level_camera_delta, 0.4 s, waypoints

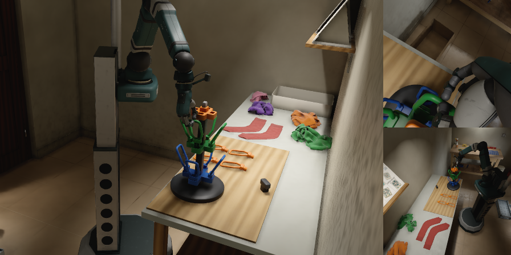R 41 525 1296, 39 84 38, -39 52 -76, 0, tips 19 34 107, 22 53 109, 6 45 63. Base. Camera 1727, 3 39 92, 100 -7 0

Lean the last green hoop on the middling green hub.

R500508500500500500501t502504497i498492495m500500500 B500500500
